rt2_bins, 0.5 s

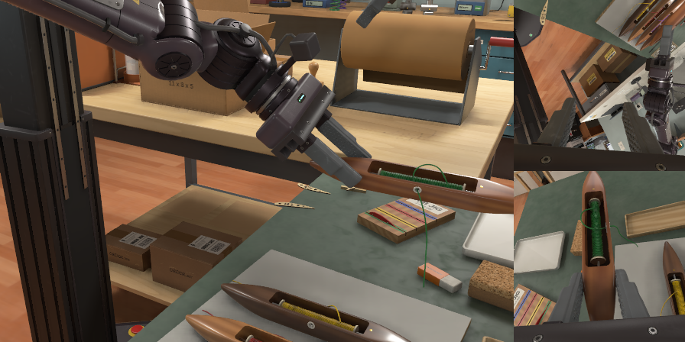R 551 -183 991, 77 12 -63, -6 -96 -27, 34. L 498 136 1141, -37 -69 -63, 47 -72 51, 50. Camera 669 -804 1245, -34 86 -39, 93 37 1

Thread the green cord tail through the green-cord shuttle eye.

0 133 121 123 126 127 110 199 128 128 128 128 128 128 139
